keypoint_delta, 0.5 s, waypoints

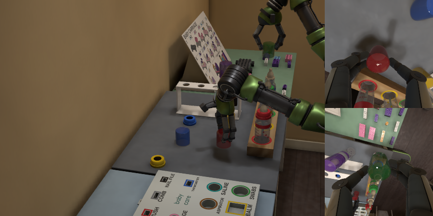R 393 598 1702, 0 100 -6, 100 0 4, 41, tips 0 -29 146, 12 29 146, -12 29 146. L 172 766 1313, 0 100 0, -23 0 97, 42, tips 0 29 145, 12 -29 147, -12 -29 146. Base. Camera 831, -2 45 89, 100 5 0

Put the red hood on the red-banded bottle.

R469486374522499478490500498t500510498i500492498m500493498 L531377500503501485496501513t500491498i500510498m500509498 B500499500
